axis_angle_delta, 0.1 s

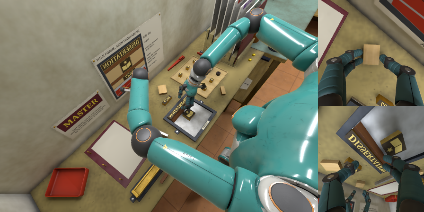R 440 -25 70, 18 25 -95, -84 55 -1, 55, tips 0 -37 145, 12 35 146, -12 35 147. L 641 140 62, 25 18 -95, 58 -81 0, 38, tips 0 28 145, 12 -27 146, -12 -27 146. Base. Camera 214 351 740, 39 -35 -85, -76 -64 -8

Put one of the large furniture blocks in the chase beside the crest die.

right position: 3.5 -0.5 0.1; rotation: 0.02 0.01 -1.00 21.0; gripper: 5.5; thumb: 0.0 0.0 0.0; index: 0.0 0.0 0.0; middle: 0.0 0.0 0.0
left position: 0.1 -0.2 -0.1; rotation: -0.44 -0.87 -0.20 0.2; gripper: 3.9; thumb: 0.0 0.0 0.0; index: 0.0 0.0 0.0; middle: 0.0 0.0 0.0
base: 0.0 0.0 0.0
